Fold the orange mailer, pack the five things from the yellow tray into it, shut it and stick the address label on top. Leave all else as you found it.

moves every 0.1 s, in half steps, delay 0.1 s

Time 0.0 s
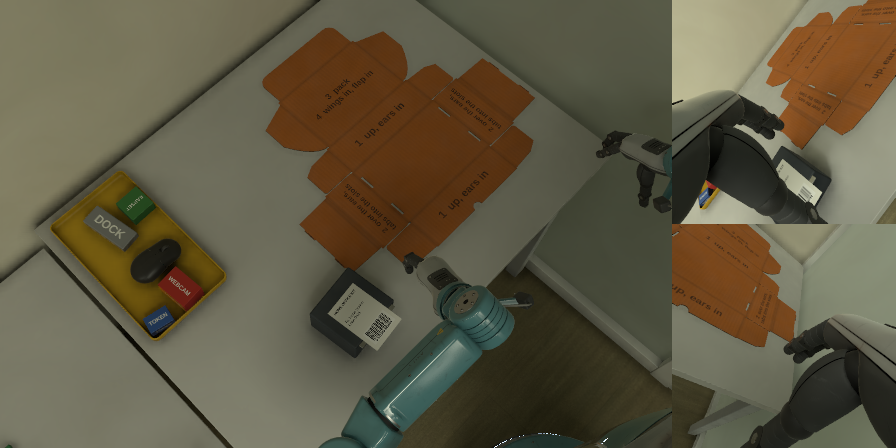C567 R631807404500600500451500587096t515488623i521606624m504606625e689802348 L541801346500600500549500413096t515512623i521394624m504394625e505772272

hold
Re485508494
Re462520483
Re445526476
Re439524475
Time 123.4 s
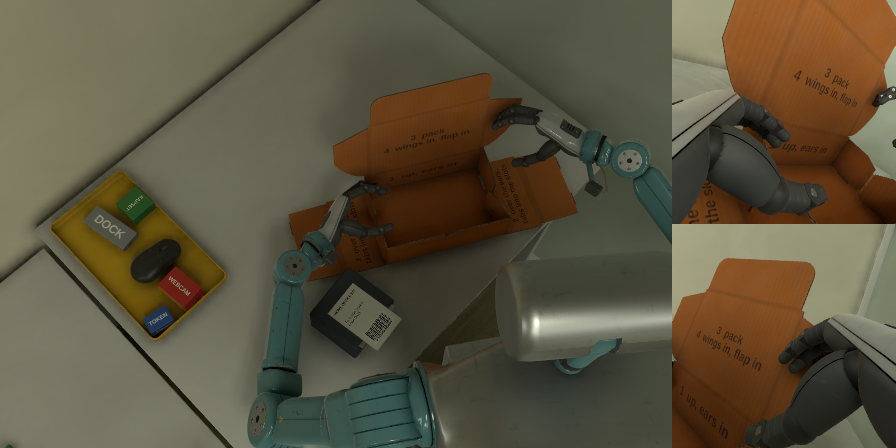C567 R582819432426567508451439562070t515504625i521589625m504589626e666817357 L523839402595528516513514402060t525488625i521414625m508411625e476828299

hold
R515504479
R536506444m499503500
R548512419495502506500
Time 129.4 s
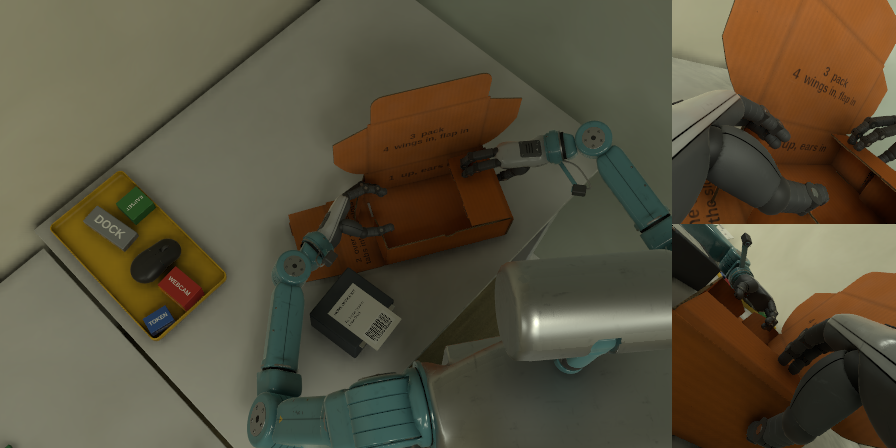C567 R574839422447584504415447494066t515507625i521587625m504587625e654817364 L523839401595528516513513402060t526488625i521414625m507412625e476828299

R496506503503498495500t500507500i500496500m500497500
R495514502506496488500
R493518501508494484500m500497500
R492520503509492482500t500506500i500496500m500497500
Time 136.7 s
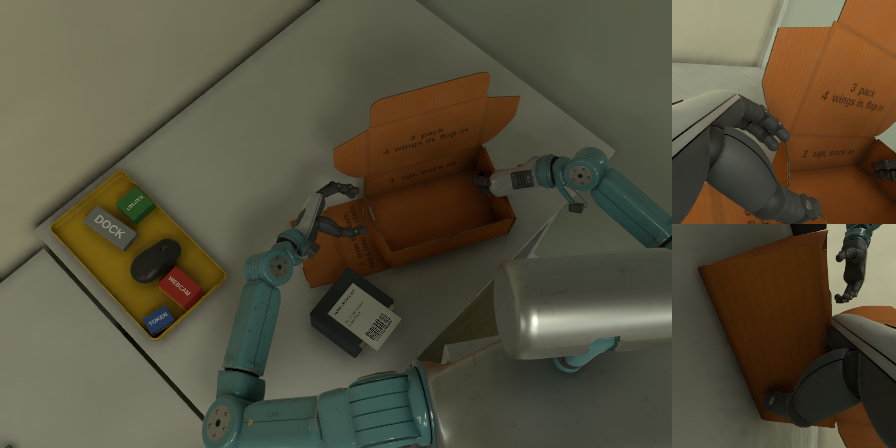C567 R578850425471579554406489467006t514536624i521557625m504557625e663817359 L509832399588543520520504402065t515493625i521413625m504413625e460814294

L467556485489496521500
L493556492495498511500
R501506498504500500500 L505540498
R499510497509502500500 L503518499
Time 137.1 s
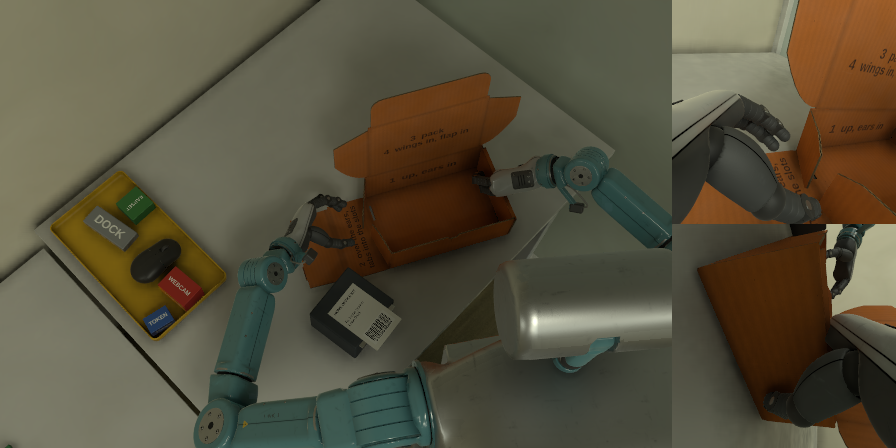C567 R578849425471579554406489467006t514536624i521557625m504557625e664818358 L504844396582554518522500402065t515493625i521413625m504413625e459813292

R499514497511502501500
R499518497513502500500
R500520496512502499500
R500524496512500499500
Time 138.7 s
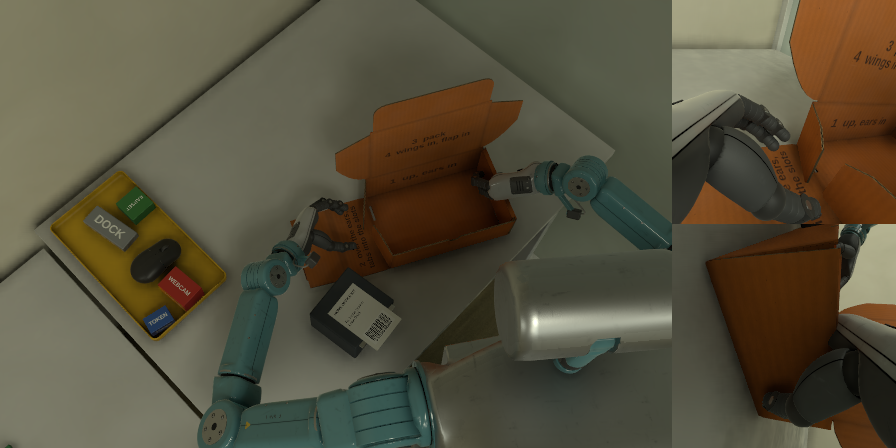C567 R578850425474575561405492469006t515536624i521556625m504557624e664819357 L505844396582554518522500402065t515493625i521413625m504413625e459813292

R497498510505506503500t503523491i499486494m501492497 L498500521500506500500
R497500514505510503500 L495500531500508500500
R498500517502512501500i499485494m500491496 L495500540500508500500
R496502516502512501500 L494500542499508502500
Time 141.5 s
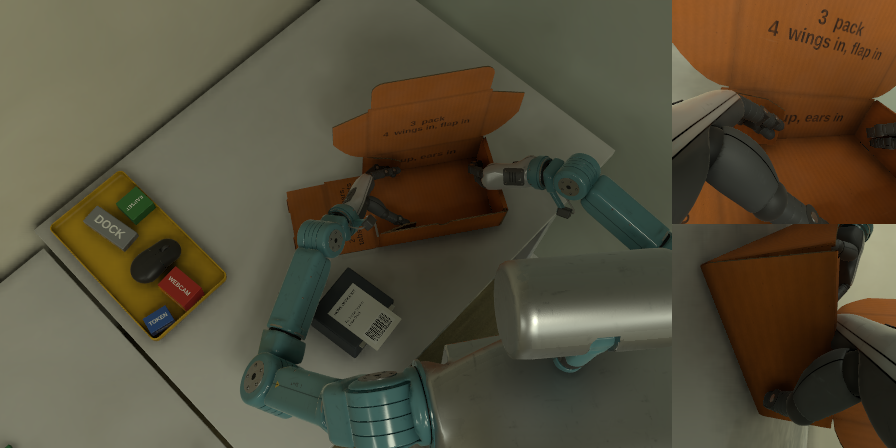C567 R578849431483575564402492483004t515537624i520555625m504557625e660821357 L533846413583554512515500401096t516512623i521394624m504394625e475823314

L500500509
L501500503m500499500
L502500488t502501499
L505500478t502500500m500498500
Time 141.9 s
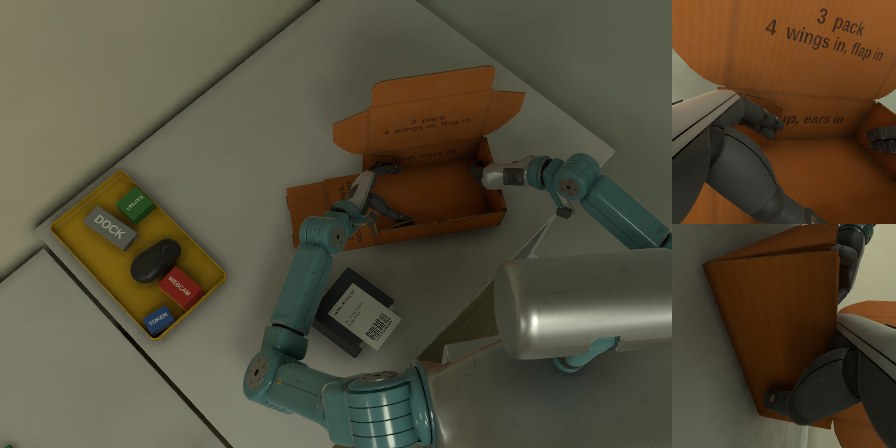C567 R578849431483575564402492483004t515537624i520555625m504556625e660821357 L533846414583554512515500401096t516512622i521394624m504394625e475823314

L503500481t501499500
Lt500498501
Lt499497501
Lt499497500
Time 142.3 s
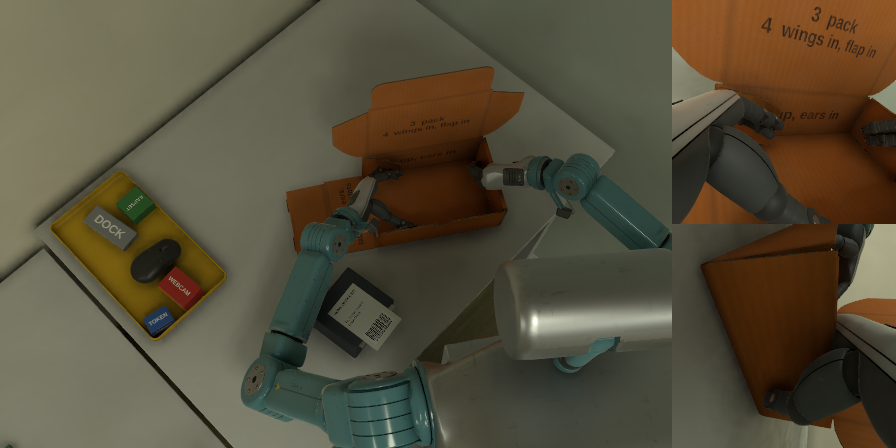C567 R578849430483575564402492483004t515537624i520555625m504557625e660821357 L533846411583554513515500401096t517510623i521394624m504393626e474823312

Lt499498500
hold
hold
Lm500500499
hold
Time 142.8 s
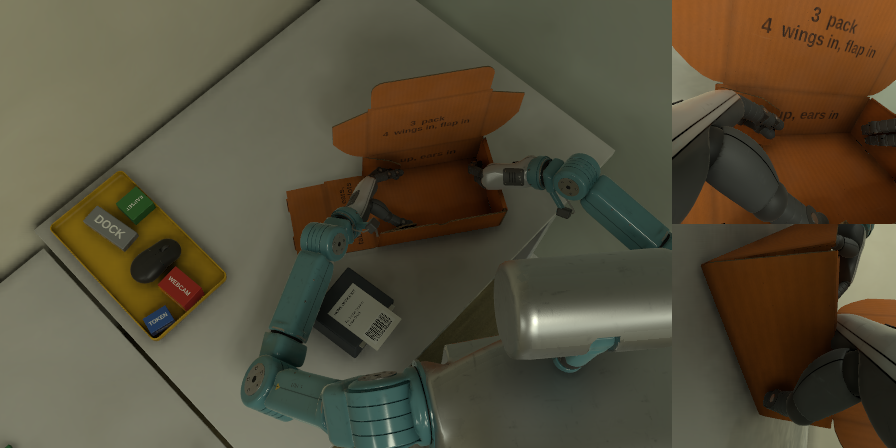C567 R578850431483575564402492483004t515537624i520555625m504557625e660821357 L533846411583554512515500401096t516507623i521394624m504394625e474823312

Lt499501500
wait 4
Lm499499500
hold
hold
Lm500499500
hold
hold
Lm500499500
Lm500499501
hold
hold
Rt502523490i500487494 Lm501500500
hold
hold
hold
Lt500501499m500500499
hold
Lm500500499
hold
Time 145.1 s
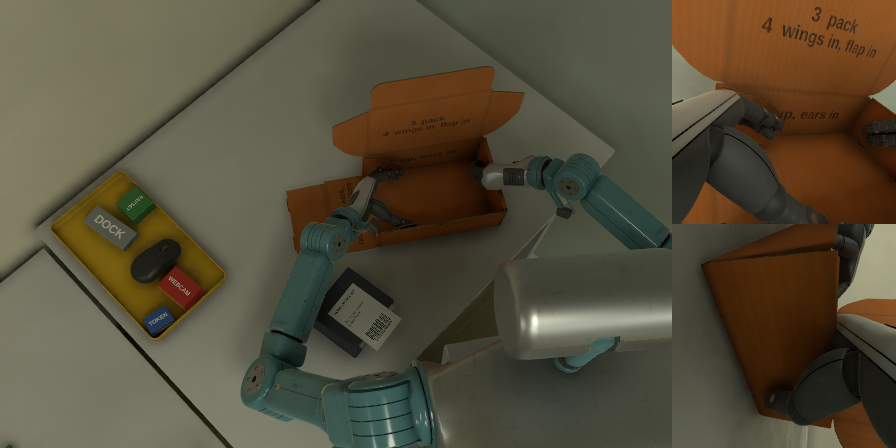C567 R578849431483575564402492483004t515537624i520555624m504557625e660821357 L533846411583554512515500401096t516507623i521394624m504394625e474823312

hold
L500500496
L499500497
L496500516t501501500
L492500537
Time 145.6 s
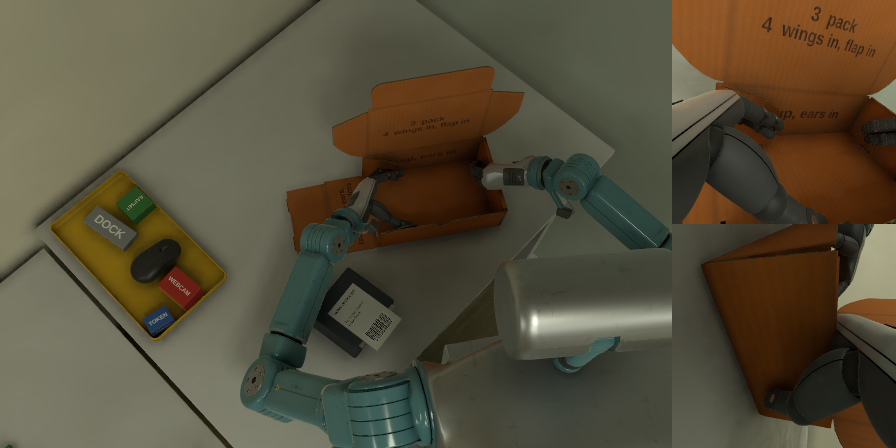C567 R578849431483575564402492483004t515537624i520555624m504557625e660821357 L533846412583554512515500401096t516507623i521394624m504394625e474823313

L495500531m499499500
L494498512t500502500
L473496491t499503500m499498500
L450494479t499503500m500497500e463482476
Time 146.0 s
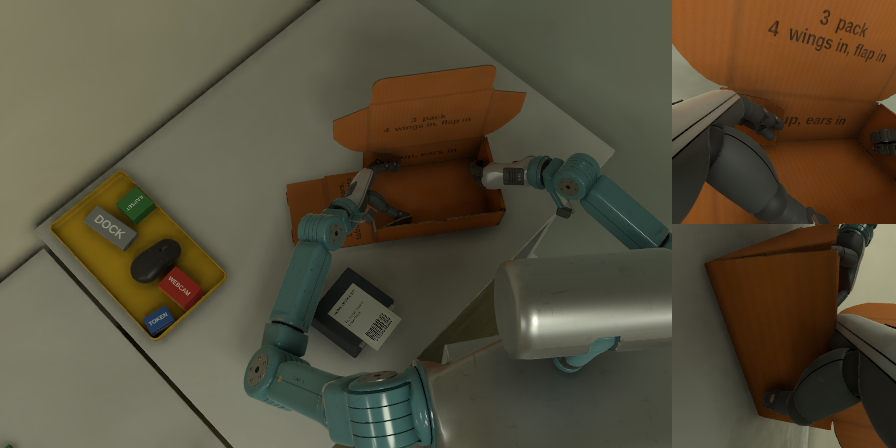C567 R578849431483575564402493483004t515537624i520555624m504556625e660821357 L530846415583554512515500401096t516509623i521394624m504395625e474822315

L437492474t499503500
L430492475m500498500
L422490478m500499500
L413488480t500501500m500501500
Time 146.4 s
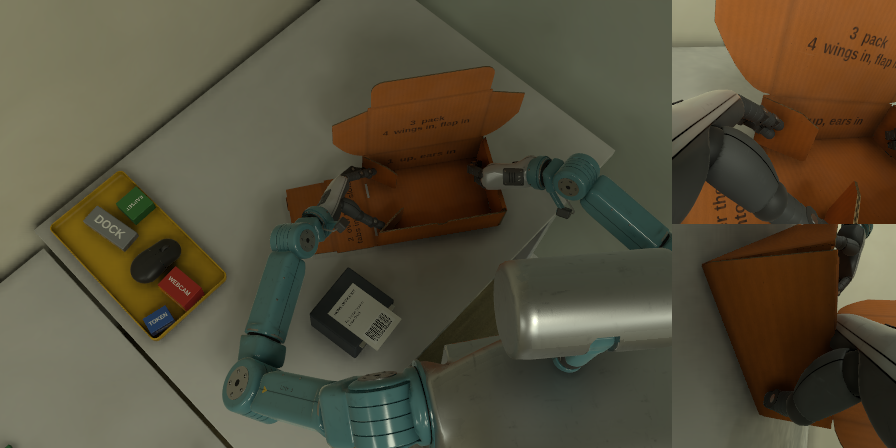C567 R578849431483575564402492483004t515537624i520555624m504557625e660821357 L515844410583554513515500401096t515512623i521394624m504393625e465817309

R500502500 L398490470505496494500
R500504500 L386490459510490485500
R500504500 L380496454512486481500
R500506500 L382504455514486482500
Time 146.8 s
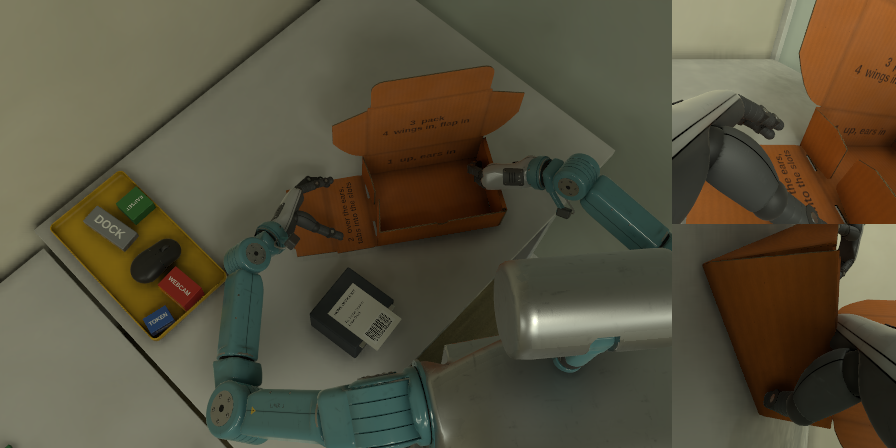C567 R578850431483575564402492483004t515537624i520555624m504557625e660821357 L492841403586546521521504402096t515512623i521394624m504394625e462816298

R502506501500500504500 L390518461514486482500
R504506500500500509500 L406528469513486484500
R506506501498500512500 L443528484508490488500
R506506501498498517500 L482524495
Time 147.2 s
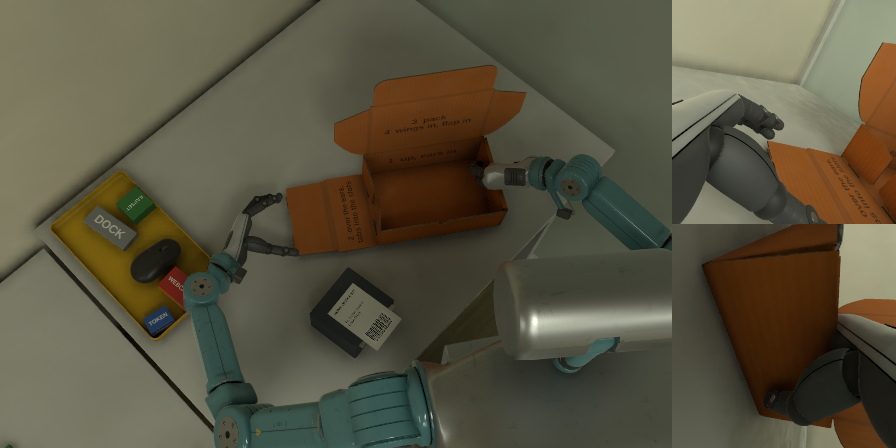C567 R578850431479575563402487483004t514537624i520555624m504557625e661821356 L472845396588534533531510406096t515512623i521394624m504394625e465820294

R506506501497498519500 L501520503
R508506502498500517500 L504518502
R506506501499500515500 L504518502
R506506501500500513500t504523491i500488495 L504516502
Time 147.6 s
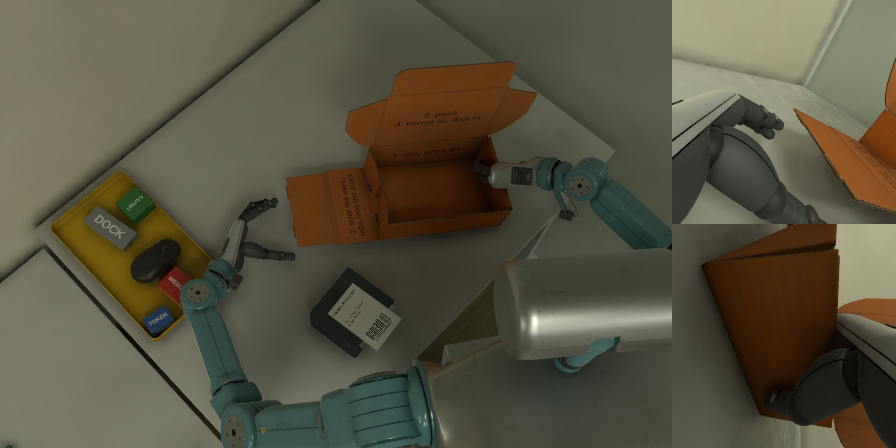C567 R579850431470573562405475483004t514537624i520555624m504557625e663821354 L472849396588534533532510406096t515512623i521394624m504394625e467821295

L502510501
L500508500
hold
hold
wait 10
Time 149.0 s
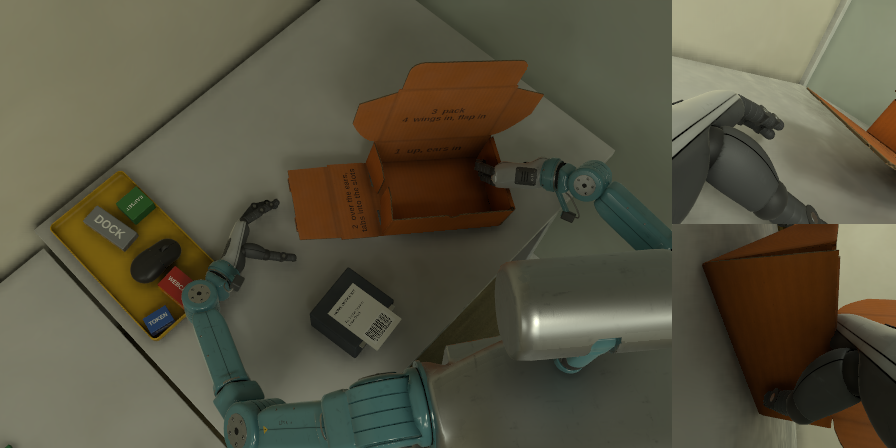C567 R579850431468572562406471484004t515538624i521556625m504557625e663822354 L473850396588534533531510406096t515512623i521394624m504394625e468822296

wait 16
L518510509497500501500t500491502i500508502m500504500
L536512517t500485502i500513502m500510500
L545504521t500485501i500515501m500512500
R498506499501500498500 L545500518t500495500m500512500
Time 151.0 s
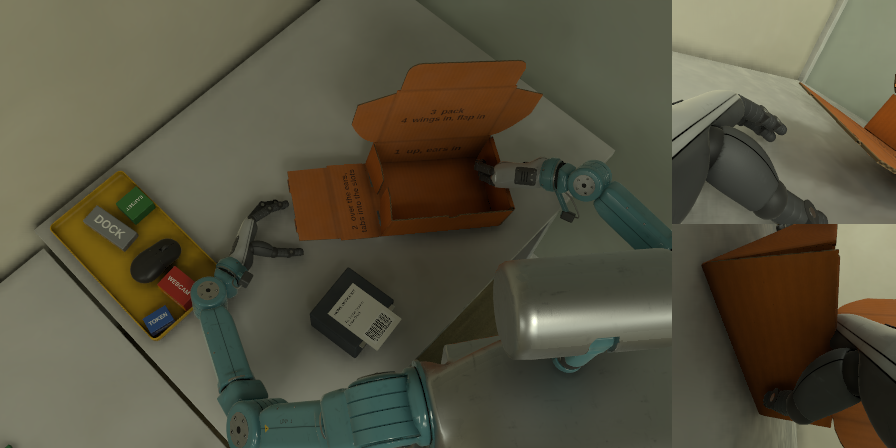C567 R579850431468572562405472484004t515538624i521556625m504557625e663822353 L479851399588535533531509405080t515499625i521407626m504403625e470823296

R496506498501500494500 L536500514t500497500i500502499m500505500
R496506500503498490500 L527500509t500498500i500501500m500505500
R494506499503498486500 Lt500492500i500503500m500501500
R494506499504500484500 Lt500499500i500501500m500502500
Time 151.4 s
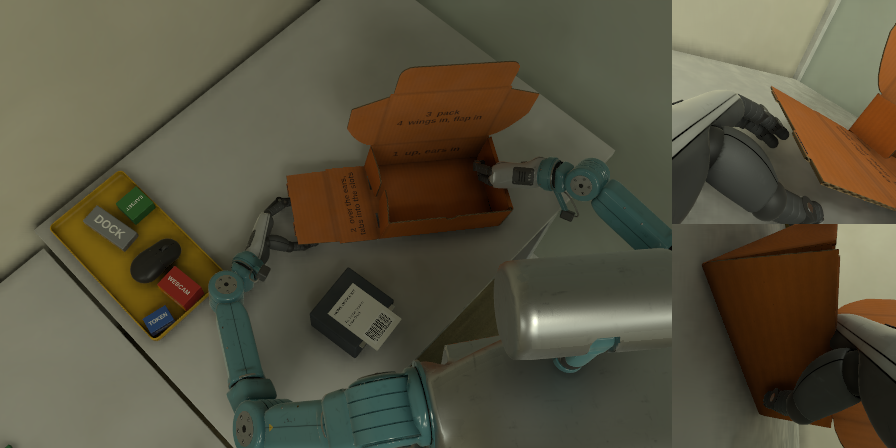C567 R579850431473573562404479483004t515537624i521556625m504557625e663821355 L485851401588535533531509406070t515495625i521411626m504410625e471824296

R494506499504500484500 Lt500494500i500505500m500503500
R494506499503500486500 Lt500502500i500499500m500501500
R494506499502500488500 Lt500502500i500498500
R496506500503500490500 Li500496500
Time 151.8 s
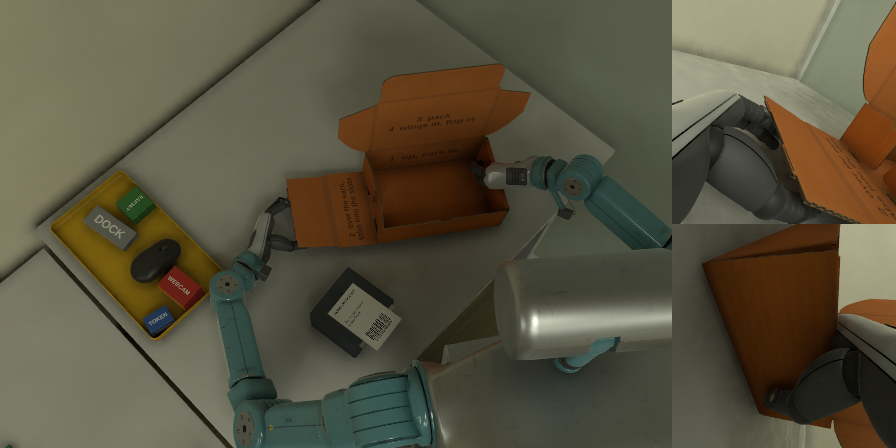C567 R578850431481575564402489483004t515537624i521556625m504557625e661820357 L485851401588535533531509406067t515494625i521412626m504411625e471824296

hold
R498506499502500496500
hold
hold
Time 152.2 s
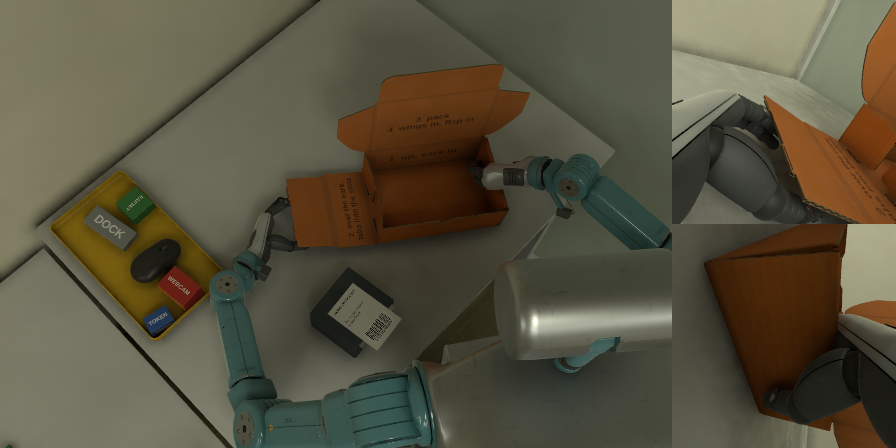C567 R578850431483574565402492483004t515537624i521556625m504557625e660820357 L485851401588535533531509406070t515495625i521410626m504411625e471824296

R502502501493492496500t503517493i500491496m500493497
R504496500487486495500t501506498i500497499m500498499
R502498501483490494500t500499500i499500500m500501500
R499500502481498493500t499499500i499501500m500502500 L502500501
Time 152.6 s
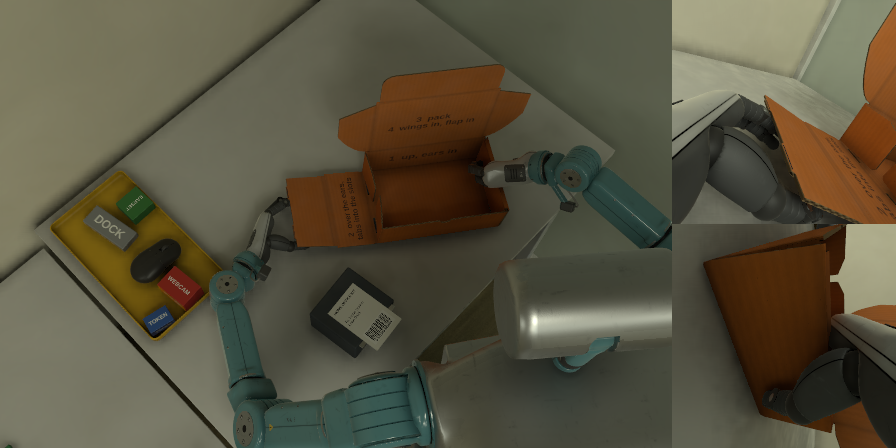C567 R578849431481580557403494477006t516536624i521557625m504557625e660817361 L485851401588535533531509406070t515495625i521410626m504411625e471824296

R495500502480502492500t499498500i500501500m500502500 Li501500500
R494502504480504492500t499498500i500502500m500503500 Li501501500
R494504504483504494500t500494500i500506500m500506500
R496504503488502494500t500488499i500512500m500511500
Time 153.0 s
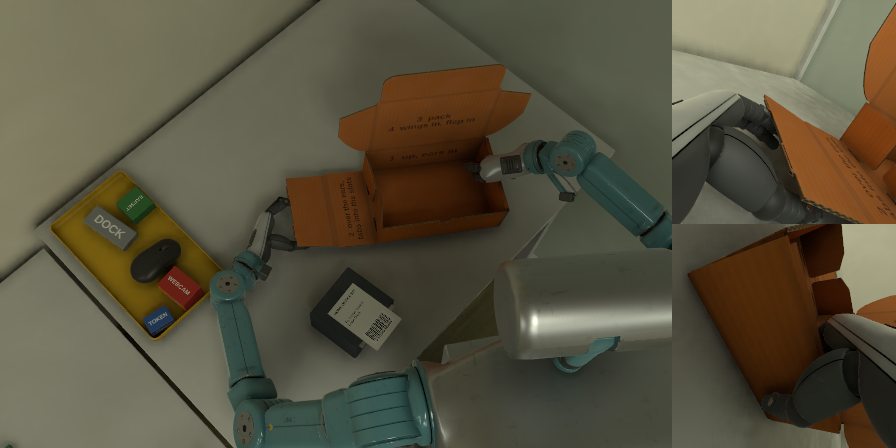C567 R577850431487588546402496480013t515532624i521560625m504561624e656815366 L485851401588535533531509406070t515495625i522410626m504411625e471824297

R495502502489502495500t500483500i500516501m500515501
R496502500489502495500t500483500i500518500m500517501
R497504501493502496500t500488500m500513500
R497506501496500498500 Li499500499
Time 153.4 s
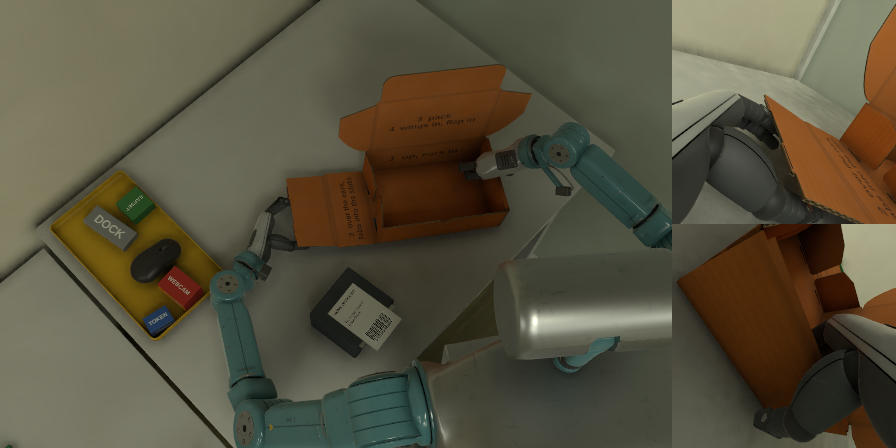C567 R577851431491591540402498482050t515514624i521580625m504579625e653813368 L485851401588535533531509406070t515495625i522411626m504411625e471824297

R497506501t500497500m500503500
R496506500497500501500
R496508500
R496514500496500498500
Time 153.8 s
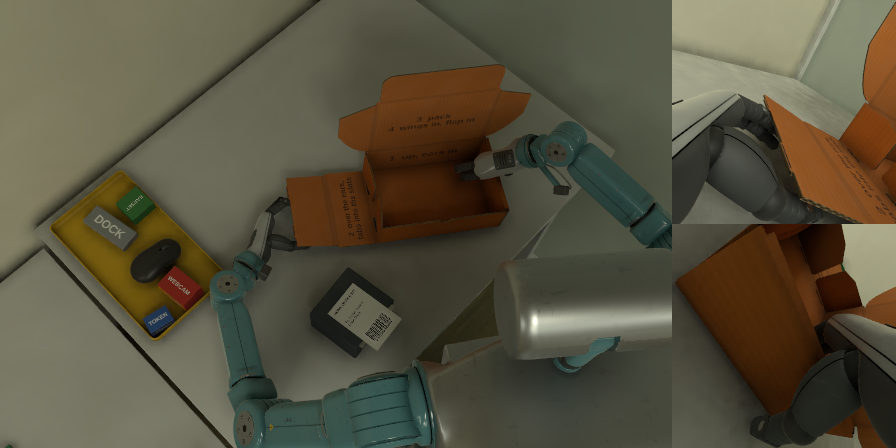C567 R576852431491592538402498482055t515511624i521581625m504582625e652813368 L485851401588535533531509406069t515495625i521411625m504411625e471824297

R496518498i501502501 Li500500501
R496520498i501503501 Li501500501
R498520499
Ri501506501
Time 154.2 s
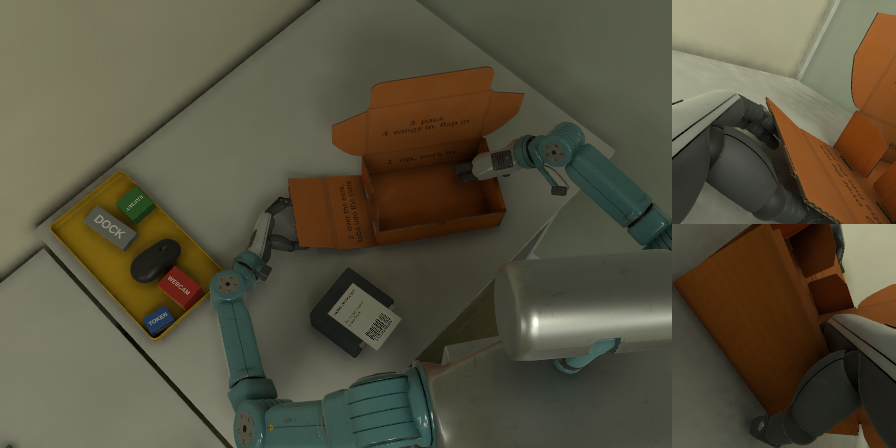C567 R575853430490592537402497481054t515511624i520578625m504582625e651813368 L485851401588535533531509406070t515495625i521410625m504411625e471824297

R502520501497500496500i502507501
Ri502508501
Ri502509501
Ri502510501
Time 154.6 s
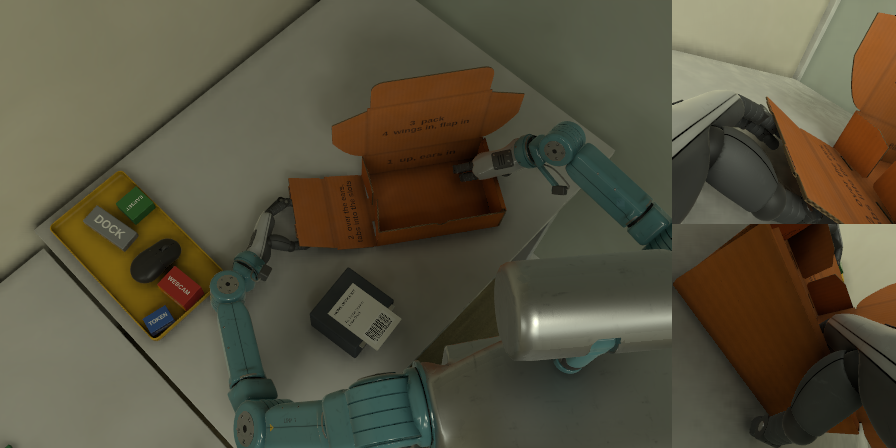C567 R575853431489592537402496481054t515511624i521578625m504582625e651813369 L485851401588535533531509406070t515495625i521410625m504411625e471824297

R500522500i502511501
R500526500
Ri502512500
hold
Ri503513500
Ri503513500 Li500501500
Ri503514501 L501498503504500502500
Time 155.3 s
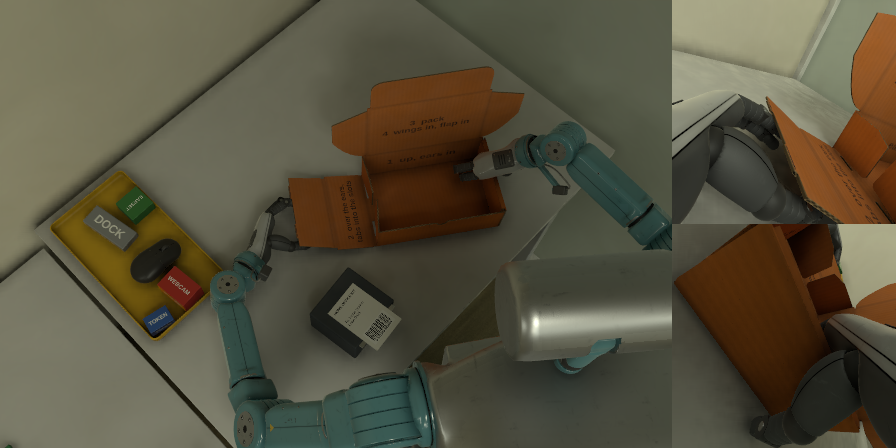C567 R575853431489592537402496481055t515511624i521579625m504582625e651813368 L485851401588535533531509406070t515495625i521410626m504411625e471824297

Ri503514501 L509480509521502515500
Ri503515501 L519462519541504530500i501501500
L525458522548510538500e519512512
L528462519546516542500
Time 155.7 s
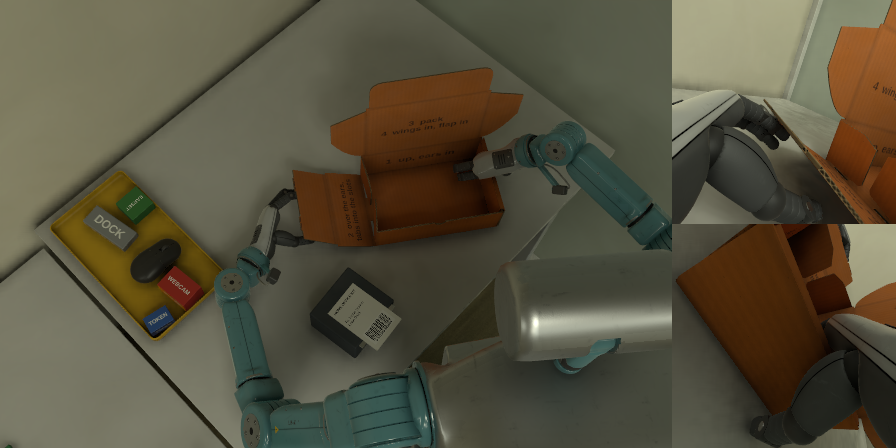C567 R575853431489592537402495481060t515511624i521589626m504582625e651814368 L488845404582542539524537410069t515495625i521412625m504411625e475827297

L531468518542520544500
Ri503500500 L533474519540522545500
Ri503496500 L537478519537526546500i500499500
Ri502492500 L540480518534526547500
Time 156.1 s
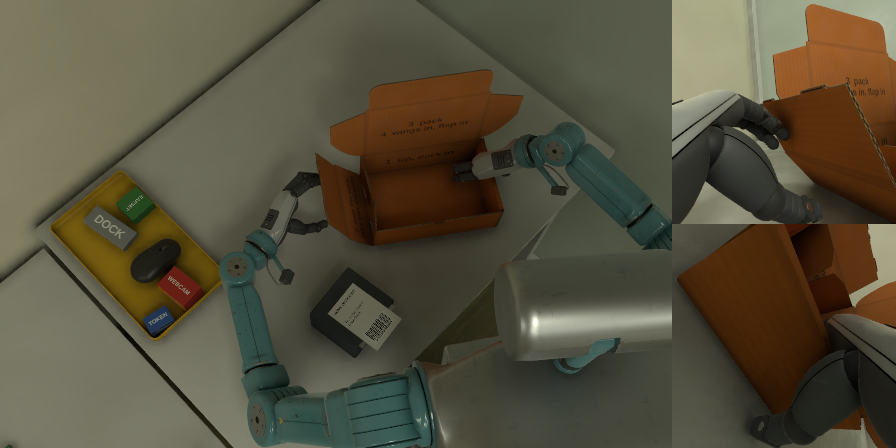C567 R575853431489592537402495482063t515511624i521595625m504582625e650814368 L495839408572555541493565425069t515495625i521412625m504411625e476827304

Ri502490500 L545478518529524544500
Ri502488501 L549474518523520539500
Rt501502501i502486501 L555472519515516532500i501499500
Ri502484501 L561472518508512529500
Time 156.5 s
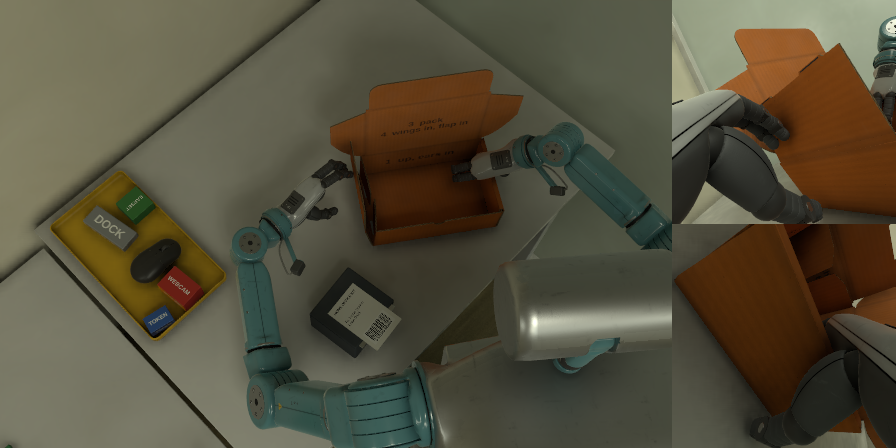C567 R574853431489592537402495482062t515510624i521593625m504582625e650814368 L505834412560568542462571440069t515495625i521411625m504411625e476825310

Ri502483501 L560480519504516527500
Rt501502500i502484500 L557492520502520526500
Rt501501500i502485500 L551510524500528527500
Rt500500499i502486500 L544528525499534529500i500497500
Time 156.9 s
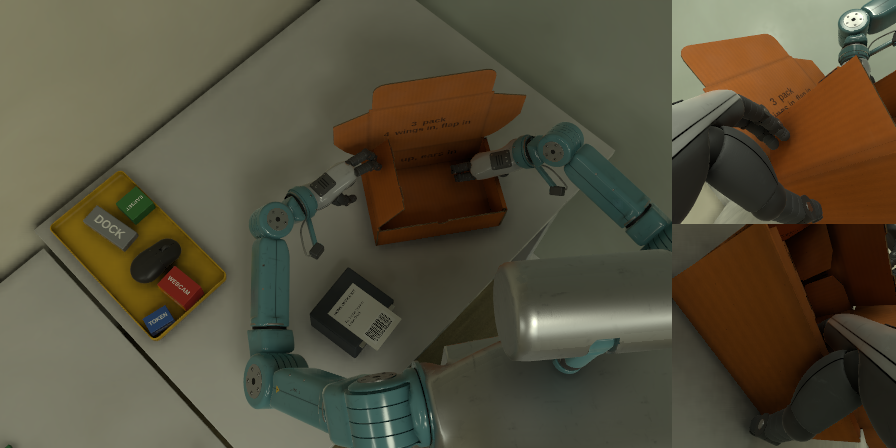C567 R574853431488592537402495481056t515512625i521585625m504582625e650814368 L516833415551578535440562449069t515495625i521412625m504411625e475821319

Rt500503499i501494500m500498500 L534540526501538528500
Rt500509499i500493500m500496499 L527542523506540523500
Rt500510499 L515528514505528512500
Rt500504500i500494500m500499500 Li500501500
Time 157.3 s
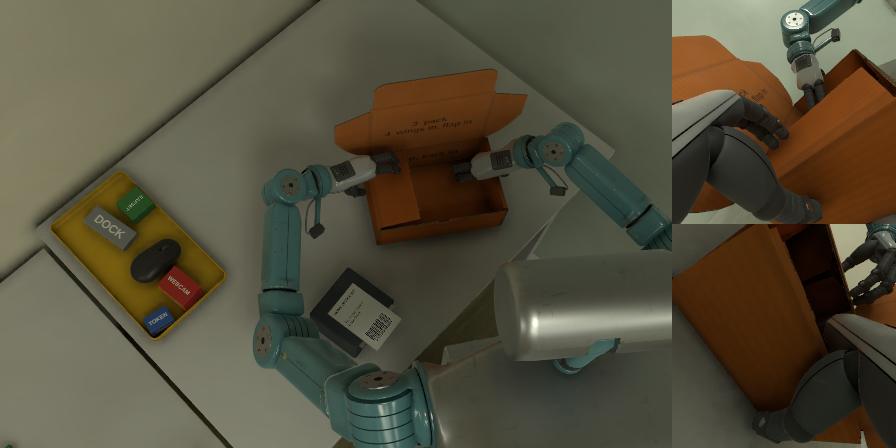C567 R574853430488592536402495481049t515518624i520585625m504579625e650814368 L522840419547585525421553470070t515495625i521409625m504410625e480816333

Rt500502500i501492500m500497500 L499504502
Rt500501500i501493500m500498500
R508520502t500502500i501492500m500498500 L501504503501500503500t500499500i500499500
R514506503502502492500t501513498i501485499m500496499 L505510507502504510500t500496500i500499500
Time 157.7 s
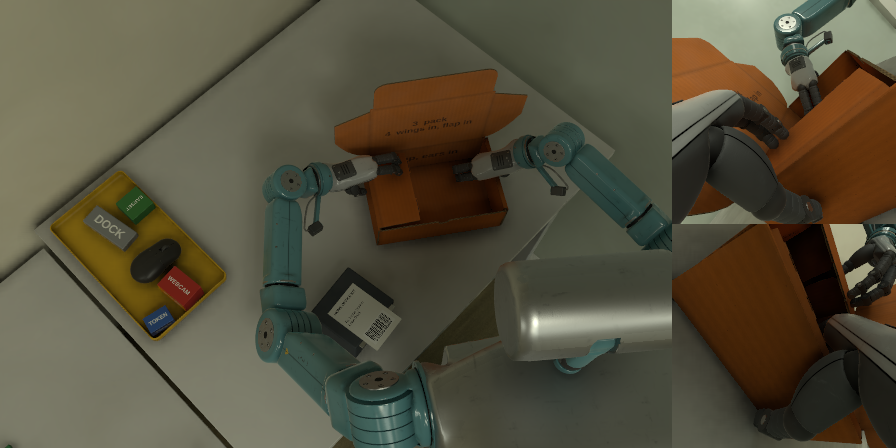C567 R574853430488592536402495481048t515518624i520585625m504577625e650814368 L522840419546585526420553470071t515495625i521409625m504410625e480816333

R519490503503504495500t502525494i501477497m500492498 L510516512501508516500i499500500
R516486504t502528492i501475496m500491498 L509516509502508519500t500496500i500501500
R504486502500500500500t502520493i500486497 L504514505502508519500t500496500i500504500m500502500
R496488500t502521492i500487497m500489498 L504516502503508520500t500493500
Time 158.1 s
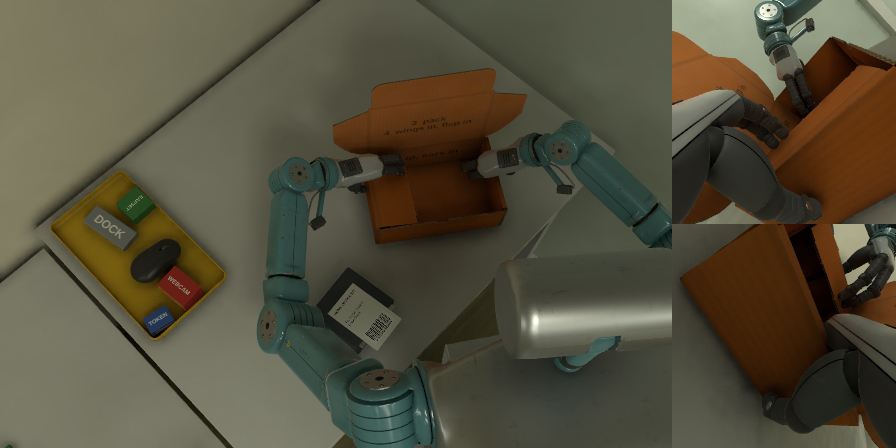C567 R578851431491592537402497483012t517537620i521560622m504568623e653813368 L522843421537590524413542476069t515495624i521410625m504410625e480814336

R494492499499498502500t501518493i500491498m500490499 L505516503503506515500m500502500
Rt501519493i500491498m500491499 Lt501492500
Rt502521492i499490497m500493500
R500500500500500500500t502522491i499488496m500494499 L500500500500500500500
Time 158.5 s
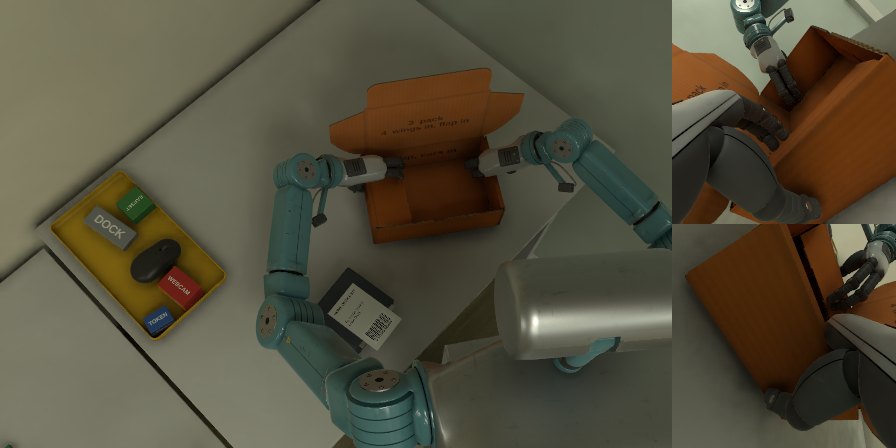C567 R578851431490593537402497482004t517539621i521558622m504559622e653813369 L522844421531592525409536479067t515493624i521412625m504412625e480813337

Rt502524489i499486495m500493498
Rt502524489i500485494m501492497 Lt500492500i500504500m500503500
Ri500484494
Rt503525489
Rm500492497
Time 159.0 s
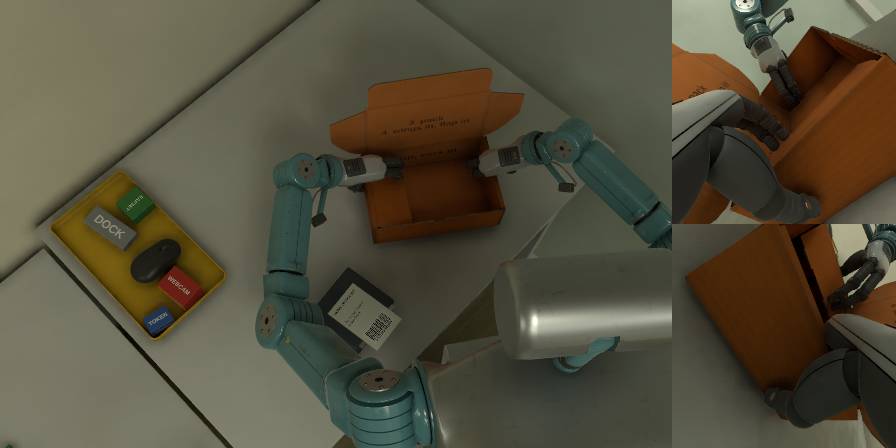C567 R578851431490593537402497482004t517539622i520557623m505558623e653813368 L522844421531592525409536478065t515493624i521412625m504413625e480813337

R496500500 L502504501503502504500
R494498499499500502500 L506508501505504512500
R494496499 L506510501509506518500m500501500
R494498499498498504500t502526487 L504512502509508518500
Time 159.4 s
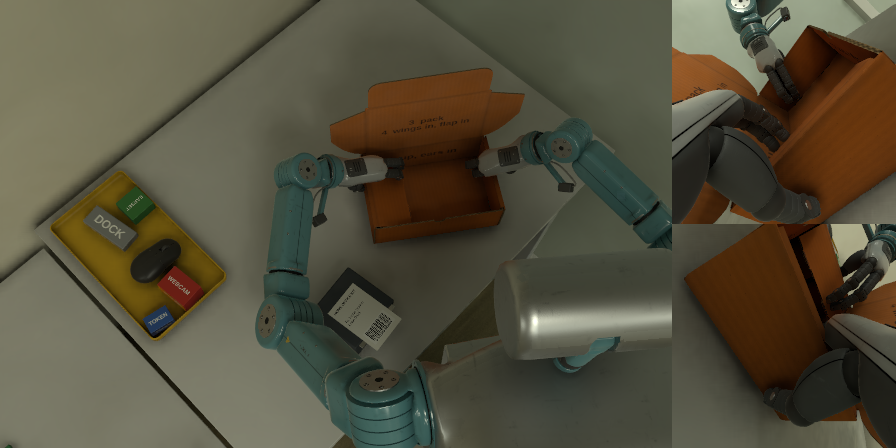C567 R578850431490593536402496482004t517539623i520557624m504557624e653813369 L522845421526593527407532481064t515493624i520414625m504414625e480812337

R496498500 L504514502507506517500
R496498500498498504500 L502516501505504516500
R498498499 L500516500506502514500
R500498500498500504500 L499514502504502513500
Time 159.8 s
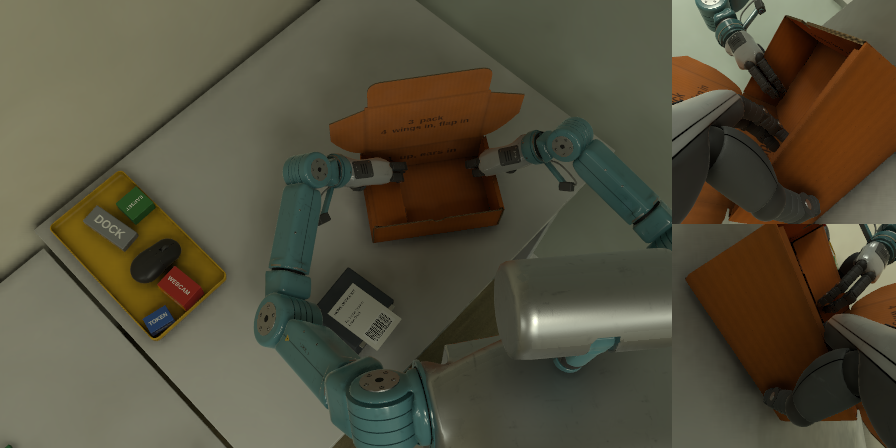C567 R578850431488593535402494481003t517539622i520557624m504557624e653813369 L522847422516594531403521486062t515491624i520414625m504414625e479812337

R502498501496500503500 L499514502504502513500t500491500i501504501m500503500
R504500502 L497512501504502513500t500491499i501505500
R504500502498498504500 L496512498505500512500t500491499i500506500m500504499
R504500502t502522490i500486494m500493498 L496510498504498509500t500491499i500507499m500504499
